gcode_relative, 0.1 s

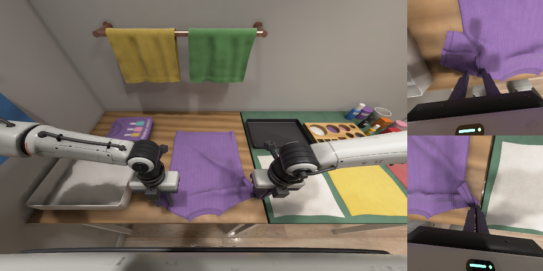R 303 -208 813, 0 -1 -100, 0 -100 1, 3. L 280 140 803, -15 0 -99, 0 -100 0, 39. Base. Head 0 50. Camera 147 0 1337, 64 0 -77, 0 -100 0

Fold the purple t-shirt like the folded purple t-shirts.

T1 G91 G1 X0.0 Y0.0 Z0.0 A0.0 B0.0 C0.0 S1.6
T2 G91 G1 X1.4 Y1.9 Z10.0 A0.7 B-0.5 C0.0 S35.7
